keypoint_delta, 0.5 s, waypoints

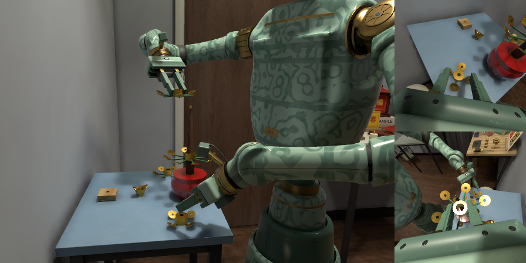R -58 71 827, 42 65 -64, -84 0 -54, 30. L -16 323 623, -65 64 41, 53 1 85, 45. Base. Camera 383, 0 23 97, 100 -2 0

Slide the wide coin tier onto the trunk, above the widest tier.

R534505468497499497504499502 L500500500 B500500500
